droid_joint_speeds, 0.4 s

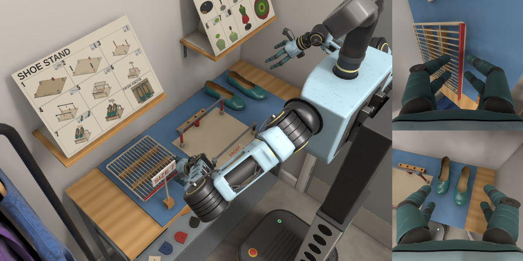R joints -22 38 20 134 -133 69 -90, 452 -319 282, 68 18 -71, 26 -97 0, 93, tips 19 -55 131, 19 54 131, -19 54 131, -19 -54 131. L joints 31 72 -80 111 2 -39 86, 443 322 85, 63 0 -78, -78 0 -63, 26, tips 19 21 131, 19 -21 131, -19 -21 131, -19 21 131. Torso joints 870. Base. Camera -184 835 1253, 46 -47 -75, -73 -68 -2

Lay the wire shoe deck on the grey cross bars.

[0.00, 0.00, 0.00, 0.00, 0.00, 0.00, 0.00, 0.17, 0.000, 0.000, 0.000, 0.000, 0.000, 0.000, 0.000, 0.000, 0.000, 0.000, 0.000, 0.000, 0.07, -0.25, -0.12, -0.37, -0.08, 0.11, 0.07, 0.77, 0.000, 0.000, 0.000, 0.000, 0.000, 0.000, 0.000, 0.000, 0.000, 0.000, 0.000, 0.000, -0.001, 0.000, 0.000, 0.000]
